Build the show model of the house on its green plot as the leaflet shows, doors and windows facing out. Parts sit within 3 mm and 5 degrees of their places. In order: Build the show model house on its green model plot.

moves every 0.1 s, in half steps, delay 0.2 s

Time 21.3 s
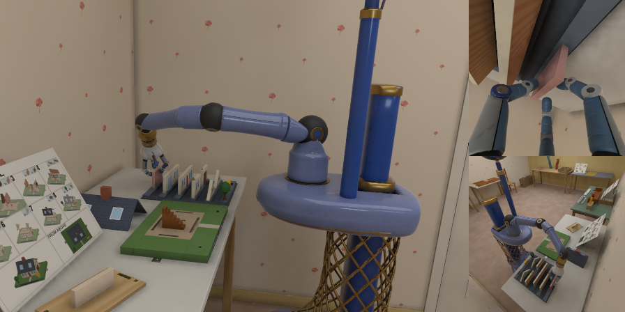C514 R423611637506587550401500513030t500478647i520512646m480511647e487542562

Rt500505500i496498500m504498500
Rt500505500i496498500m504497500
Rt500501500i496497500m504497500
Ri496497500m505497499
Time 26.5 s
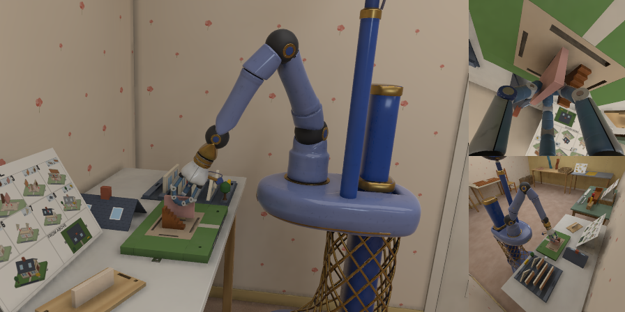C514 R462608540453588509485502401006t500484647i506505644m494505644e535484532

R500510502e490506481
R500518498e487510480
Re495512488
R502504500
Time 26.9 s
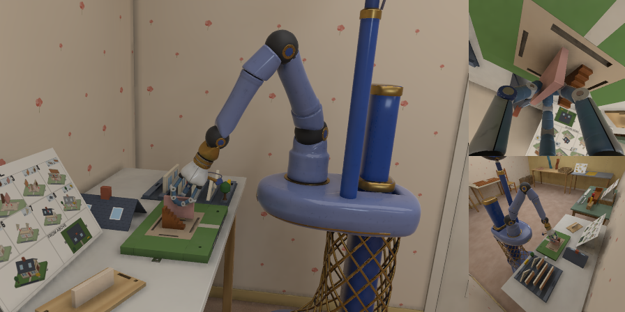C514 R462610540453588508485501401006t500484647i506505644m494505644e534486530

hold
hold
R500502500t500514493i496494497m505493496
R500500500t500501500i499500500m501500500
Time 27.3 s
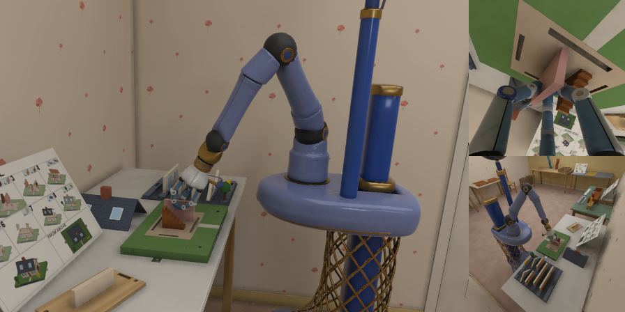C514 R462610540453588508485501401006t500483647i506505644m494506644e534486529

Rt500499500i501500500m499500500
Rt500498500i502500500m498500500
Rt500498499i502500499m498500499
Rt500498500i503501500m497501500
Rt500493499i511505501m489505501
Ri511505502m488505502
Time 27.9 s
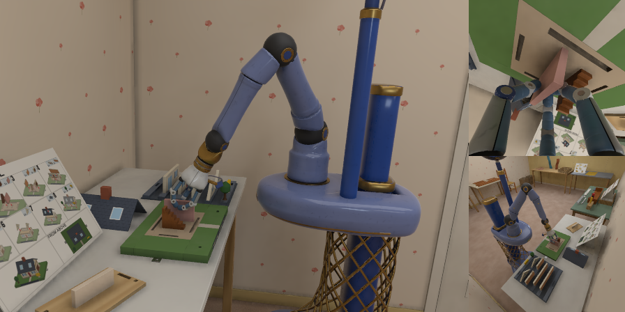C514 R462611540453588508485501401012t500480647i508507644m492507644e534486529

R500498500t500499500i507503502m493502502
R500484502t500497500i507503501m493503501
R500466502t500496500i507504501m493504501
R501442504500502500500t500496500i507503501
